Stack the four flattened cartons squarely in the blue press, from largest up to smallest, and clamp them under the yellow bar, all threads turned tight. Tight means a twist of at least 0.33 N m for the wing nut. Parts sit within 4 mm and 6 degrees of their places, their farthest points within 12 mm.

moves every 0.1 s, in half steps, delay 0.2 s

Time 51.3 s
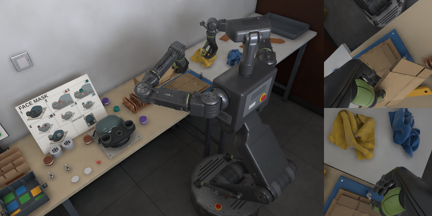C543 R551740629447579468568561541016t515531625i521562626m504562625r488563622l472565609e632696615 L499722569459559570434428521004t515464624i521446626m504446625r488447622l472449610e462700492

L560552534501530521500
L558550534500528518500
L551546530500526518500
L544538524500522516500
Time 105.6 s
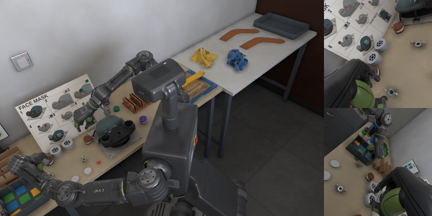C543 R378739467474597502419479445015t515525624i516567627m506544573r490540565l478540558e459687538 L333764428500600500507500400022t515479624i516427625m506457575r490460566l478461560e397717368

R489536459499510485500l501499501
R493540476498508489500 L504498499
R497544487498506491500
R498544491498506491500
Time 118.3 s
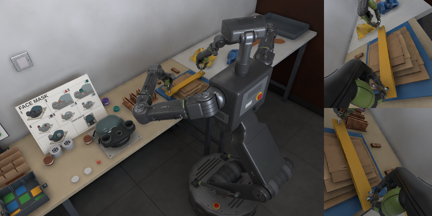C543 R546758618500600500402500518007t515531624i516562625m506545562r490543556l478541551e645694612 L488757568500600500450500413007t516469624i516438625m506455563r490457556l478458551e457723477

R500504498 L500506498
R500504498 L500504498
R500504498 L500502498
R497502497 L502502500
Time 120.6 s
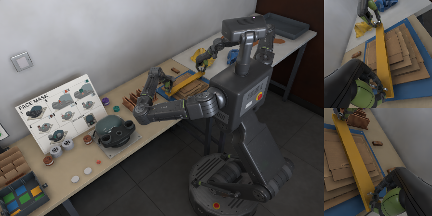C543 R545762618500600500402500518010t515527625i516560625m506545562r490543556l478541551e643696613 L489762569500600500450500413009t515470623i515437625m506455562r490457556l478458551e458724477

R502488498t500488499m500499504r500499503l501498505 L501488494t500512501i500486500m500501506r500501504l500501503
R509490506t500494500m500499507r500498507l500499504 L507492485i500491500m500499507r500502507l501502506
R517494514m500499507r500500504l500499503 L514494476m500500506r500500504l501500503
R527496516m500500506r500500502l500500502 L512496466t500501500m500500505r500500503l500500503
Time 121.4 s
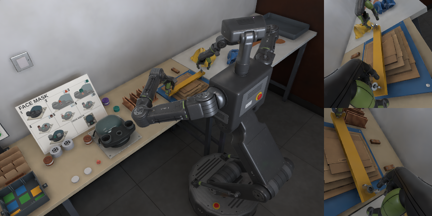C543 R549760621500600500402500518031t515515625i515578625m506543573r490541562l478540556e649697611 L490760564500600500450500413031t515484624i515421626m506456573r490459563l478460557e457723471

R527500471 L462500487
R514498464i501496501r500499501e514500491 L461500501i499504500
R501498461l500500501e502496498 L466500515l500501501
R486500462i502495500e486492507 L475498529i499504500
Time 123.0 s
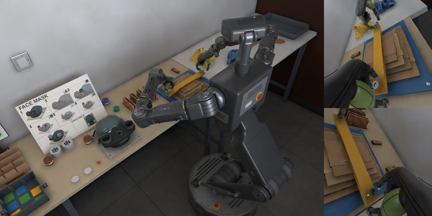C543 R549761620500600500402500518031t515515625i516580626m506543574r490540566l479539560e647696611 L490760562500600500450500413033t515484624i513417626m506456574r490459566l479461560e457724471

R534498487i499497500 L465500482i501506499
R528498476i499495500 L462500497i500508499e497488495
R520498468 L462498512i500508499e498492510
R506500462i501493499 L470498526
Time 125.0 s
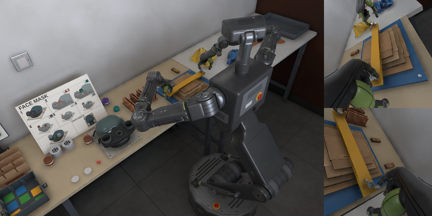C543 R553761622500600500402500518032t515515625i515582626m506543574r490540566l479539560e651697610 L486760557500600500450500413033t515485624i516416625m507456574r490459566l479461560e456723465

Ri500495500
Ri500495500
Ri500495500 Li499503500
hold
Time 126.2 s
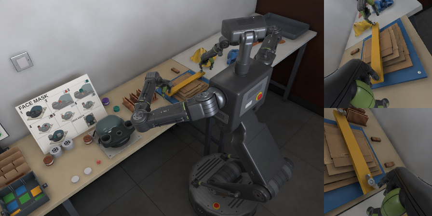C543 R554761622500600500402500518030t515515625i515578625m506543574r490540566l479539560e652697609 L485760556500600500450500413030t515484624i515423625m507456574r490459566l479461560e456723464

R524498468 L471498520e498494516
R511498461 L479498530
R495498460 L494498538
R482500463 L508500537i499498501
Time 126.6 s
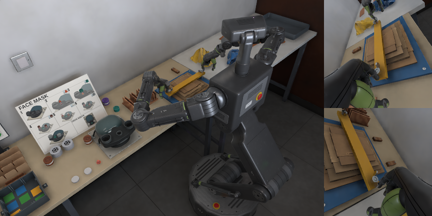C543 R558761618500600500402500518031t515515625i515578625m506543574r490540566l479539560e656698607 L480760559500600500450500413030t515484624i515423625m507456574r490459566l479461560e456722466

R469500473 L524500528i499496501
R463498483i501501501e463486520 L535500518
R461498501i501503501e456484521 L538500503i500496500
R465498517i501505501 L540498488
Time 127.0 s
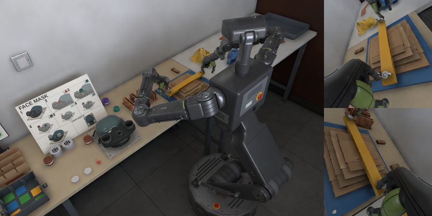C543 R555761611500600500402500519028t515515625i515574625m506543574r490540566l479539560e654698608 L481761567500600500450500413029t515484624i515424626m507456574r490459566l479461560e457723474

R477498528i500505500 L530498474i500497500
R490498535i499505500 L521500464
R506496536i499505500 L507500459i501500500
R520498531 L493498459
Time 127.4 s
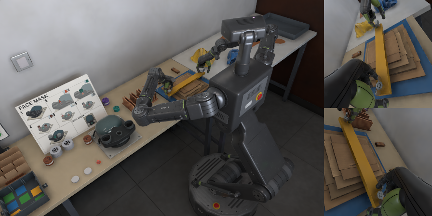C543 R548761614500600500402500518029t515515625i516575626m506543574r490540566l479539560e646696612 L489761565500600500450500413031t515484624i514420626m507456574r490459566l479461560e457724474

R532498522i499503500 L478498468i502504500
R539498509 L466500478i502506500
R539498492i499498499 L461500493i501507500
R533500479i499496499 L461498508i500508499
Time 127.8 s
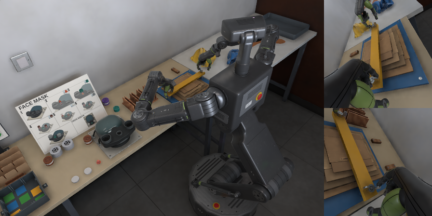C543 R551761621500600500402500518032t515515625i516582626m506543574r490540566l479539560e649697610 L488761558500600500450500413033t515484624i515416626m507456574r490459566l479461560e456723466

R522500468i499494499 L468498522
R509498461i500494500 L478498532i499504499
R493498459i501493500 L496498538
R480498463 L510498537i498498500e501496539
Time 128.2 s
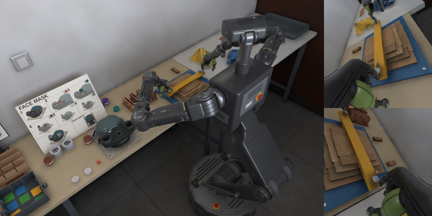C543 R558761618500600500402500518033t515515625i514583625m506543574r490540566l479539560e656699607 L480761559500600500450500413029t515485624i517424625m507456574r490459566l479461560e456723466

R469500473i502494500 L524500528i498496501
R461500481i502495500e460484522 L535500516i498494501
R459498499i502500501 L539500501i499494501
R463498516i501503501 L540498486i500494500
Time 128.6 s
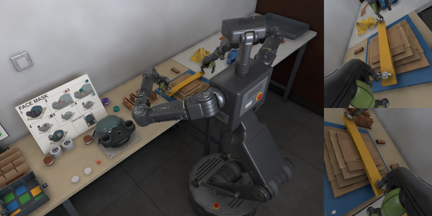C543 R555761612500600500402500519029t515515625i514575625m506543574r490540566l479539560e653698608 L482761567500600500450500413028t515484624i515427625m507456574r490459566l479461560e457723474

R477498530i500505501 L533500473
R489498539i499505500 L523500462i501497500
R508498539i499505500 L506498456
R521498533i499505500 L491498457
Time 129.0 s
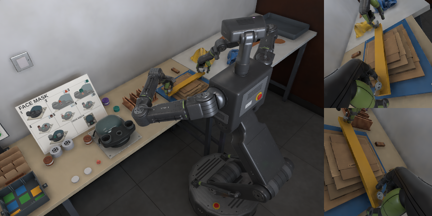C543 R548762613500600500402500518028t515515625i516573625m506543574r490540566l479539560e646696612 L489761566500600500450500413031t515484624i514421625m507456574r490459566l479461560e457724474

R532498522 L479498467i502504500
R535498508i499501500 L470498479i502506500
R535498491 L464498494i501507500
R533498481 L459498507i500509500
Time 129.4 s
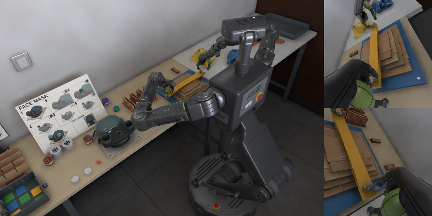C543 R550762621500600500402500518031t515515625i516580626m506543574r490540566l479539560e649697611 L489761558500600500450500413033t515484624i514416625m507456574r490459566l479461560e456723465

R529500474i500491500 L460498515i499511500
R522500468i501490500 L465498521i499509500
R514500464i503486500 L464498523i496509499
R508500465i504481500 L465500521i493507499
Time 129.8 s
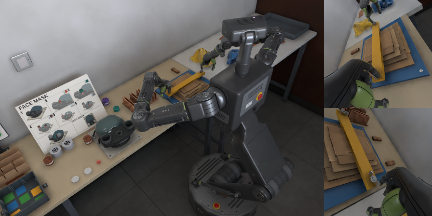C543 R557762620499600500402499518035t515515625i513587625m506543574r490540566l479539560e656699607 L483761557501600500449500414033t515485624i519418626m507456574r490459566l479461560e456723465

R503500468i505476500 L465500517i491505499
Ri506471499 Li490503499
Ri506468499 Li489502498
Ri507465498 Li488502498
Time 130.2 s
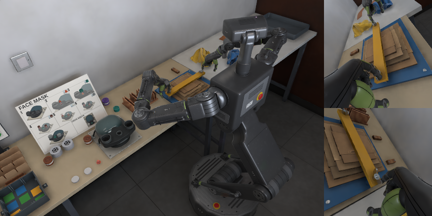C543 R560762618499600501402499521039t515515625i511595624m506543574r490540566l479539560e658699606 L482761560503600499446500416029t515484624i523425626m507456574r490459566l479461560e457723468

Ri507462496 Li487501498
Ri507460495 L467498511503488507500i486501498
Ri508459495 Li485501498
R502500472i508458494 Li484502498
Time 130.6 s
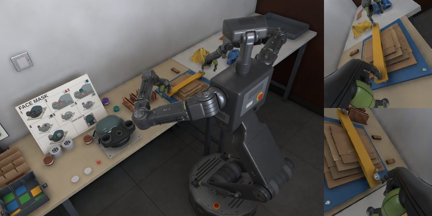C543 R560762618500600501402499522038t515515625i511593624m506543574r490540566l479539560e658699606 L482761560503600499445501416029t515484624i523424626m507456574r490459566l479461560e457723468

Ri508457493 Li483502498
L468498513i482502498
hold
hold
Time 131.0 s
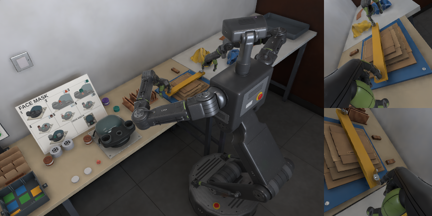C543 R560761618500600502402499522036t515515625i512590625m506543574r490540566l479539560e657699606 L481761560503600499445500416030t515484624i523423626m507456574r490459566l479461560e457723468

R498500483 L477498503i481501497
R491500496 L487498493
R489500504e486488507 L495498487i482501497
R490496508e488492508 L499494485
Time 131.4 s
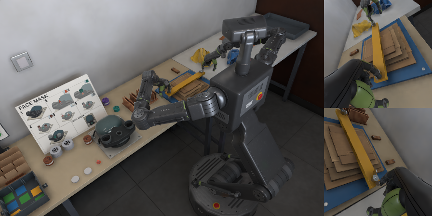C543 R559761619499600501402499521033t515515625i514584625m506543574r490540566l479539560e657699606 L482761559502600499446500416031t515484624i521422626m507456574r490459566l479461560e456723468

R496486507e493492503 L496482489i490505498
R500474500t500494500i502483495e500494500 L495470493t500507500i490499498e495482493
R498462500t500492500i499518505 L499460496t500508500i490496498
R498460500t500499500i497526507 L498456498502498500500t500505500
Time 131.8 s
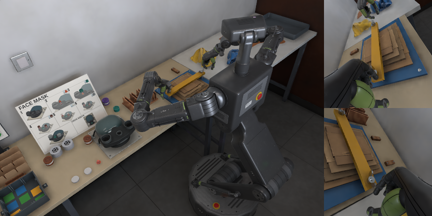C543 R557760621500600500402500519017t515515625i520551619m506543574r490540566l479539560e654697608 L483760556500600499448500414031t515485624i513420625m507456574r490459566l479461560e456722464

R502450500503504503500t500493499i496532504 L495450493503504503500t500507500i497493500
R508438502508510508500t500502500i497513501 L491440486506510508500t500505500i501496501
R514438501512518511500t500490500i498516500 L485440476512518511500t500508500i502493500
R518446502516524512500t500496500i499506500 L481448467515524514500t500507500i503495500
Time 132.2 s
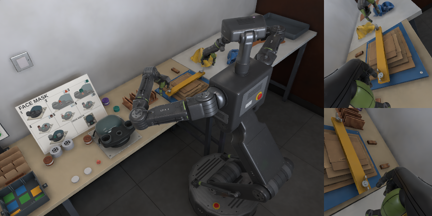C543 R557750622498600502402498521040t515508624i516583626m506543574r490540566l479539560e656696607 L482750555498600502447501415045t515494625i512411625m507456574r490459566l479461560e455718464

R520454504517526514500t500491500i500510500 L477456464515526516500t500506500i502495500
R518460504517524514500 L478462468515526514500
R512470503512518511500 L484472478512520511500
R508480502507514506500 L489484483506512508500
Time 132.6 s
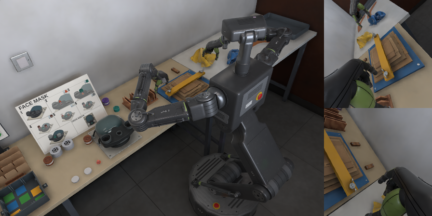C543 R560740623491599513407487534051t515502625i515592626m506543574r490540566l479539560e663698602 L478740550490599512435503424056t515501625i515405625m507456574r490459566l479461560e455714457

R504490501 L494492490503506503500
R502496500502502500500
hold
hold
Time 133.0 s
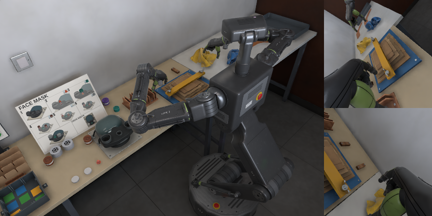C543 R561736624487597520412479543057t515498625i515596626m506543574r490540566l479539560e665699600 L475736547486597520427503432057t515502625i515404625m507456574r490459566l479461560e456713453

hold
hold
hold
hold
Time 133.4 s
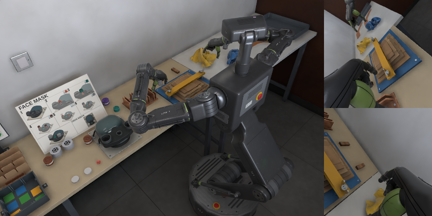C543 R562736625487597521412479543057t515498625i515596626m506543574r490540566l479539560e666699600 L475736547486597520427503432057t515502625i515404625m507456574r490459566l479461560e456713453

hold
hold
hold
hold
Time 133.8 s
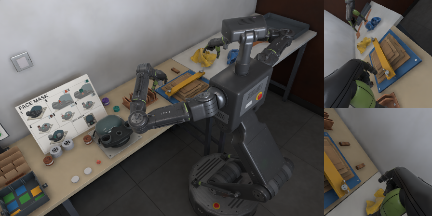C543 R562736625487597521412479543057t515498625i515596626m506543574r490540566l479539560e666699600 L475736547486597520427503432057t515502625i515404625m507456574r490459566l479461560e456713453

done
